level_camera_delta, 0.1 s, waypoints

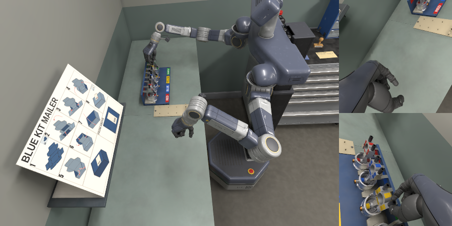R -208 916 1233, -3 100 -3, -72 -5 -69, 1, tips 12 35 125, 17 59 125, 6 44 74, -10 41 66, -22 40 59. L 3 833 557, 24 96 -11, 87 -26 -43, 12, tips 15 -27 124, 15 -65 125, 7 -43 74, -10 -40 66, -22 -39 60. Base. Camera 1074, -7 77 64, 100 9 0

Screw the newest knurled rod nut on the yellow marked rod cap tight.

R500499500500500500499t504500500i499501500m500500499r500500499l500500500 L500500499500501500501t500500500i499500500m500500500r500500500l500500500 B500500500
